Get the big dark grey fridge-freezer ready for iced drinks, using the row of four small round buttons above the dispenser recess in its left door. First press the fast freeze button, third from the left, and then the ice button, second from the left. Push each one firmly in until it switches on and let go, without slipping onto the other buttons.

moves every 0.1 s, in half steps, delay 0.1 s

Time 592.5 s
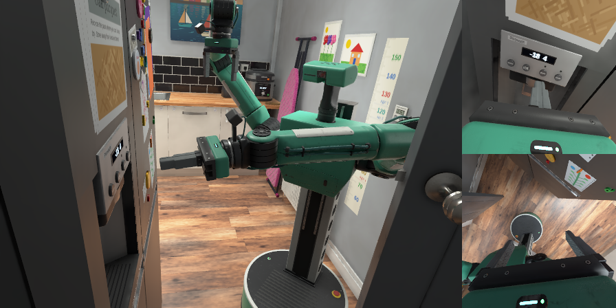C522 R494526497501600501419500558110e489514578 L470556378404512474473491596000e615543404

L448506498
L450504496
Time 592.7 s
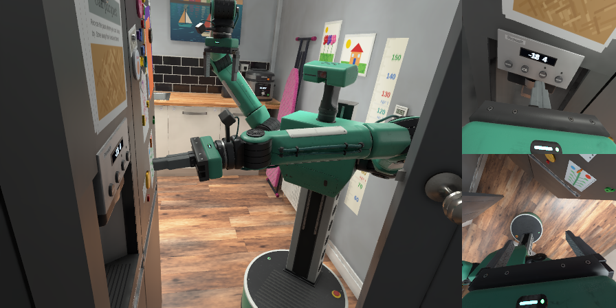C522 R494526497501600501419500558110e489514578 L465556377404512474473491596000e610543407

L457502494
L465498496
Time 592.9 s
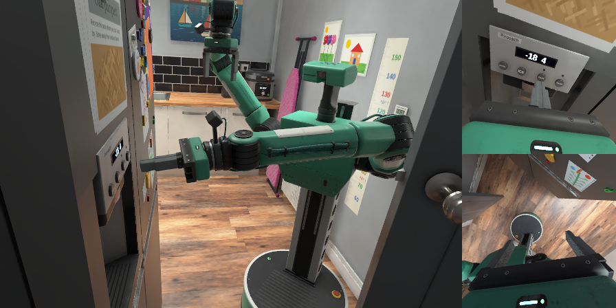C522 R494526497501600501419500558110e489514578 L459557377404512474473491596000e603544411

L478496496
L487496497
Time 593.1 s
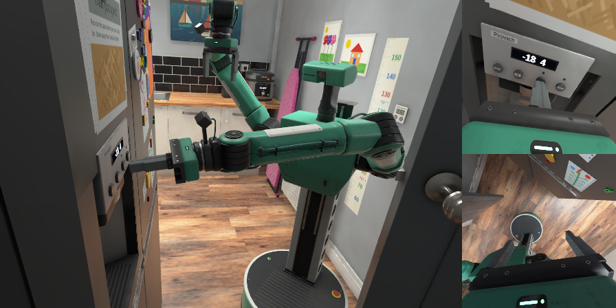C522 R494526497501600501419500558110e489514578 L454557376404512474473491596000e597544415

L490498497
L490498497
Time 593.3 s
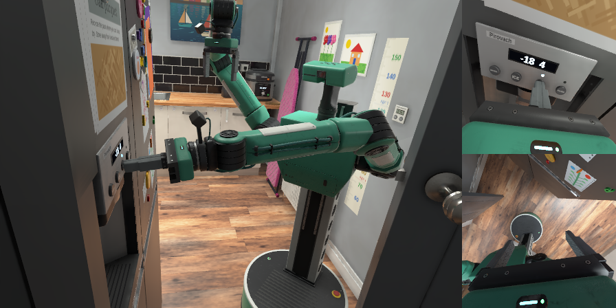C522 R494526497501600501419500558110e489514578 L452557376404512474473491596000e594544417

L490498497
L490498497
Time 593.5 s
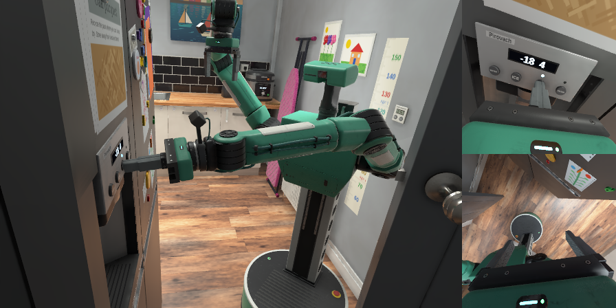C522 R495525497500600501419500558110e489514578 L452557376404512475474491596000e593544419

hold
hold
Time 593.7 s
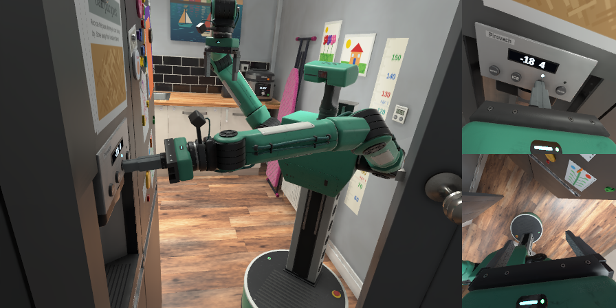C522 R495526497501600501419500558110e489514578 L452557376404512475474491596000e593544419

L513498500
L533498500
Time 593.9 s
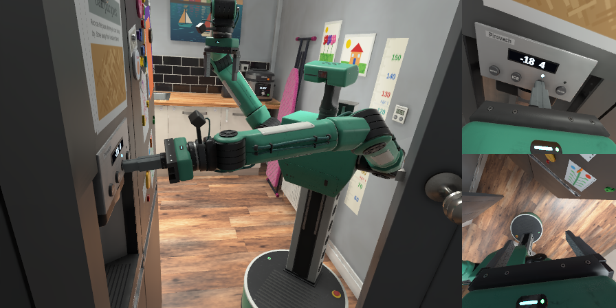C522 R495526497501600501419500558110e489514578 L452557376404512475474491596000e593544419

L546498483
L546494460
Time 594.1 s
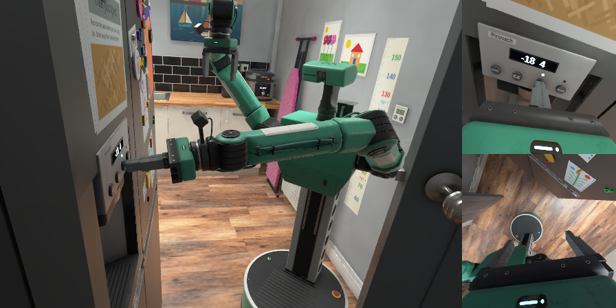C522 R493526497501600501419500558110e489514578 L454557376404512474473491596000e597544415

R510496503 L527496445
L502500446
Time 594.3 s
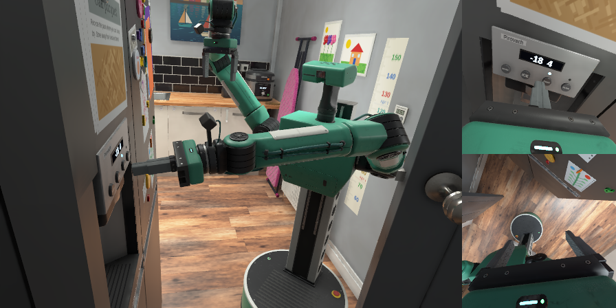C522 R494526497501600501419500558110e489514578 L459557371404512474473491596000e601543411

R499500502 L486502466
R499500502 L479500488
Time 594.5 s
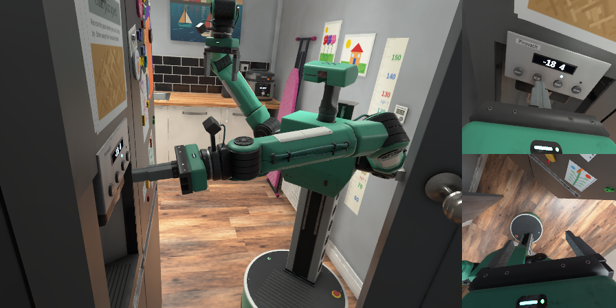C522 R495526497501600501419500558110e489514579 L459557365404512474473491596000e598544414

L484498498
L490496500
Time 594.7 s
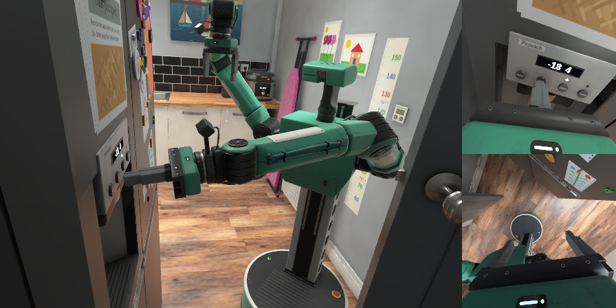C522 R494526497501600501419500558110e489514579 L456557363404512474473491596000e594545417

L494496498
L496498499
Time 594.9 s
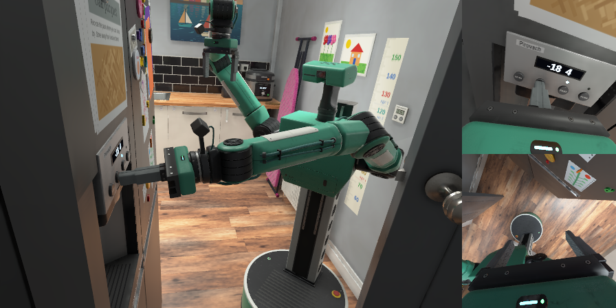C522 R494526497501600501419500558110e489514579 L455557363404512474473491596000e591546419

L509498502
L523498503
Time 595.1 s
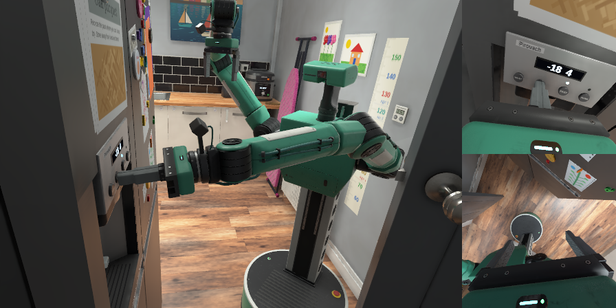C522 R494526497501600501419500558110e489514578 L454557363404512475473491596000e590546420

R503498500 L539498505
L547496509
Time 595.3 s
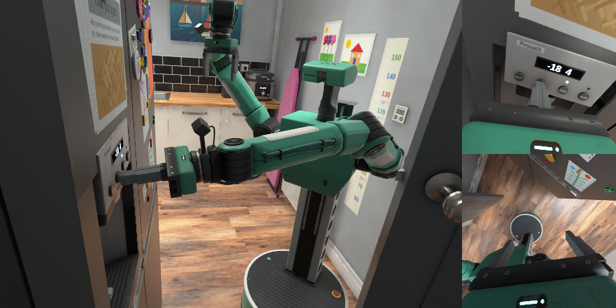C522 R494526497501600501419500558110e489514579 L456557363404512474473491596000e593545418

L535494507
hold
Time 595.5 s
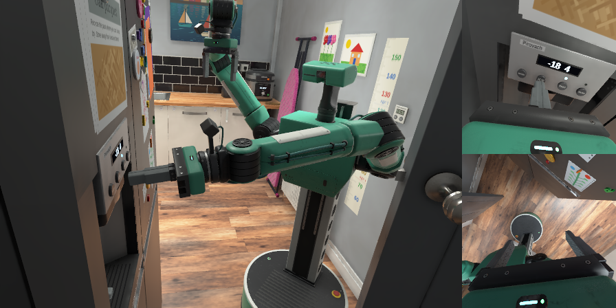C522 R494526497501600501419500558110e489514578 L460557364404512474473491596000e600543413

L502500504500502500500
hold
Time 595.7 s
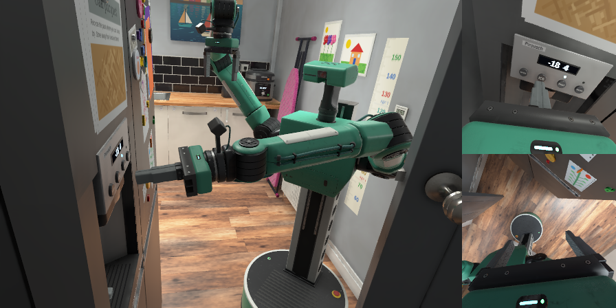C522 R494526497501600501419500558110e489514578 L462556364404511474473491596000e602543412

hold
hold
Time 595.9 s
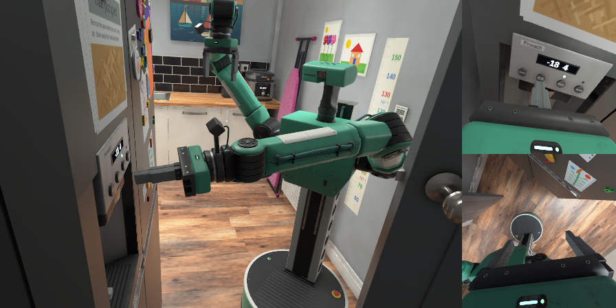C522 R494526497501600501419500558110e489514578 L461557364404512475474491596000e602543412

hold
L506498502
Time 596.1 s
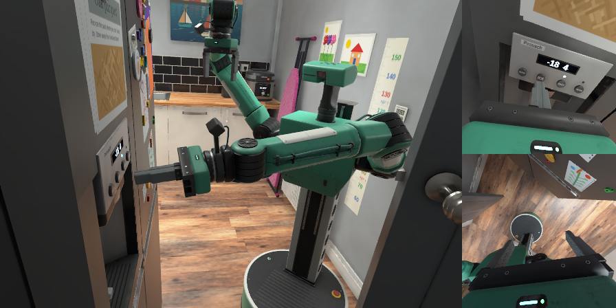C522 R494526497501600501419500558110e489514578 L462557364404512475474491596000e602543412

L506498502
L506498502
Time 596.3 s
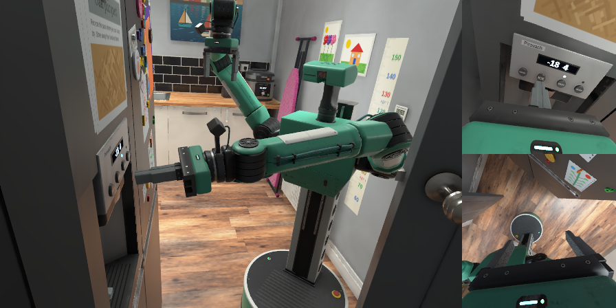C522 R494526497501600501419500558110e489514578 L462557364404512475474491596000e602543412

hold
hold
